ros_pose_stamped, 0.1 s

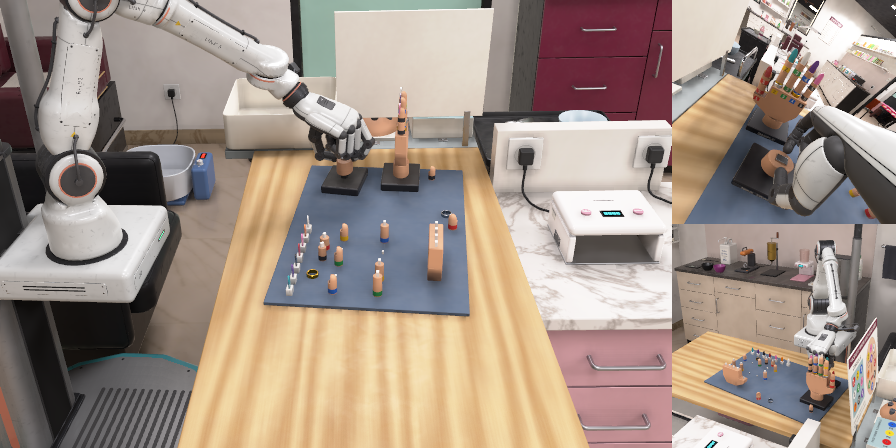R 598 277 69, 13 9 -99, 97 -20 11, 16, tips 24 39 155, 25 90 156, 9 63 89, -14 60 80, -31 59 72. Base. Camera 714 -1308 823, -8 86 -50, 100 8 -2
pose: {position: {x: 0.5982, y: 0.2770, z: 0.0690}, orientation: {x: 0.769, y: 0.634, z: 0.078, w: 0.005}}
gripper: {position: 0.0164}
thumb: {thumb_x: 0.0241, thumb_y: 0.0389, thumb_z: 0.1547}
index: {index_x: 0.0251, index_y: 0.0897, index_z: 0.1562}
middle: {middle_x: 0.0091, middle_y: 0.0635, middle_z: 0.0892}
ring: {ring_x: -0.0141, ring_y: 0.0600, ring_z: 0.0797}
little: {little_x: -0.0311, little_y: 0.0594, little_z: 0.0719}
base: {forward: 0.0000, left: 0.0000, turn_left: 0.000}

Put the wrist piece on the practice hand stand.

pose: {position: {x: 0.5985, y: 0.2759, z: 0.0550}, orientation: {x: 0.770, y: 0.633, z: 0.079, w: 0.005}}
gripper: {position: 0.0012}
thumb: {thumb_x: 0.0248, thumb_y: 0.0499, thumb_z: 0.1506}
index: {index_x: 0.0265, index_y: 0.0809, index_z: 0.1521}
middle: {middle_x: 0.0092, middle_y: 0.0629, middle_z: 0.0896}
ring: {ring_x: -0.0145, ring_y: 0.0597, ring_z: 0.0799}
little: {little_x: -0.0302, little_y: 0.0589, little_z: 0.0721}
base: {forward: 0.0001, left: 0.0001, turn_left: 0.000}
